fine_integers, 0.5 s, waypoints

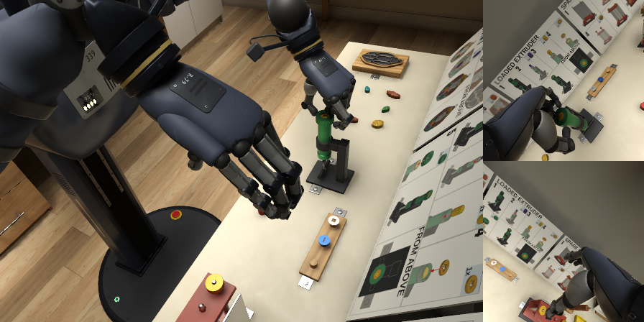R 578 -189 1193, 0 0 -100, 100 0 0, 96, tips 15 -12 123, 21 106 124, 4 106 125, -13 107 122, -28 104 102. L 564 144 984, 0 0 -100, -92 40 0, 26, tips 16 -18 106, 16 -76 108, 7 -43 73, -10 -40 63, -22 -40 56. Camera 736 -403 1489, -41 56 -72, 88 45 -15
57760,-18856,119347,-22207,-22207,9,9600,1493,-1201,12307,2112,10564,12424,394,10633,12533,-1256,10668,12163,-2816,10436,10223,56360,14427,98420,17211,-26267,-63,2644,1616,-1799,10623,1608,-7576,10807,668,-4311,7278,-1003,-3959,6259,-2215,-4002,5579

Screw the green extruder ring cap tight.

57812,-18815,119403,-22201,-22213,6,9600,1492,-1200,12307,2112,10562,12425,393,10631,12533,-1256,10666,12164,-2816,10434,10224,56243,14513,98479,27791,-14639,-70,1853,1706,-2292,10637,1708,-7077,10807,567,-4320,7411,-1003,-3973,6572,-2097,-3877,5973
